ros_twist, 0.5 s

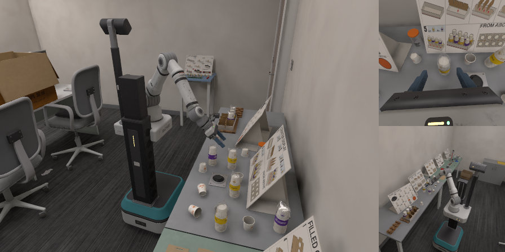R -201 -610 945, 12 -68 -72, -98 -18 0, 74. Base. Camera -1353 -864 1606, 84 33 -43, 37 -93 -1

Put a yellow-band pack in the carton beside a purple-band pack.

twist: {linear: {x: -0.013, y: -0.002, z: -0.001}, angular: {x: 0.00, y: -0.01, z: -0.02}}
gripper: {position: 0.074}
cmd_vel: {linear: {x: 0.000, y: 0.000}, angular: {z: 0.000}}
